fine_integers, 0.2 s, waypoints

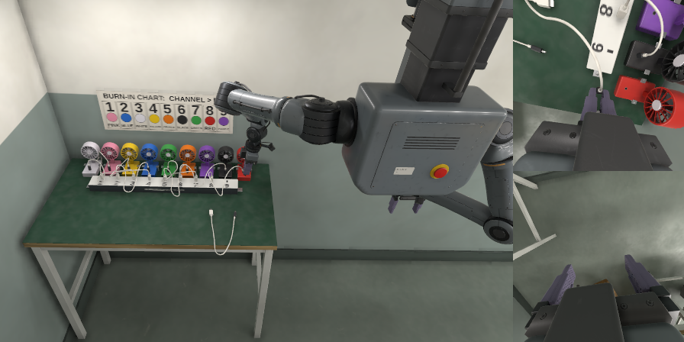R 219 -235 126, 0 0 -100, 0 -100 0, 94. L 472 395 115, 1 16 -99, 100 4 2, 11. Base. Camera -772 500 1133, 77 -9 -63, -7 -100 7
21898,-23477,12629,31413,-3,19,9400,47158,39515,11536,-20992,-21875,-1838,1079,0,0,0

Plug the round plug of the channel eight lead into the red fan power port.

21885,-23460,12644,31421,-4,17,9400,48762,39164,11411,-21505,-20346,-3009,0,1,16,0
